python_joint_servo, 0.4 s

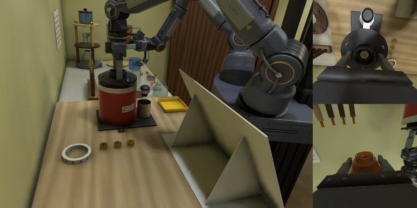R joints 18 45 -11 100 -67 -69 20, 620 -246 262, 82 57 0, -57 82 0, 79. L joints -28 57 -13 64 -9 67 44, 574 19 208, 0 0 -100, -33 94 0, 82. Torso joints 535. Base. Camera 406 836 470, 1 -91 -42, -100 -5 7
right.servo_j([0.317, 0.777, -0.194, 1.750, -1.169, -1.206, 0.344])
right.gripper.move(0.079)
left.servo_j([-0.492, 0.997, -0.220, 1.117, -0.158, 1.169, 0.771])
left.gripper.move(0.082)
torso.move(0.535)
base.move(0.000, 0.000, 0.000)

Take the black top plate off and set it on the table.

right.servo_j([0.318, 0.777, -0.193, 1.750, -1.168, -1.207, 0.344])
right.gripper.move(0.077)
left.servo_j([-0.492, 0.996, -0.219, 1.118, -0.157, 1.168, 0.772])
left.gripper.move(0.058)
